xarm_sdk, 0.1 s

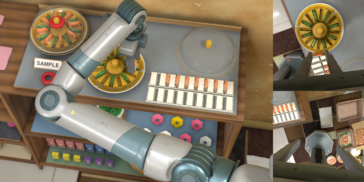R 356 65 1145, 0 0 -100, 0 -100 0, 128. L 391 594 953, 1 -1 -100, 99 16 1, 44. Base. Camera -352 168 2213, 44 25 -86, 47 -88 -1
right.set_servo_cartesian([355.9, 64.8, 1145.1, 179.9, 0.2, 0.0])
right.set_gripper_position(850)
left.set_servo_cartesian([390.9, 594.2, 953.3, 179.4, 0.4, 99.3])
left.set_gripper_position(293)
base.move(0.0, 0.0, 0.0)

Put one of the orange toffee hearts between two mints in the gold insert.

right.set_servo_cartesian([356.1, 64.7, 1145.0, 179.9, 0.2, 0.0])
left.set_servo_cartesian([353.4, 653.4, 949.3, 180.0, 0.0, 90.8])
left.set_gripper_position(276)
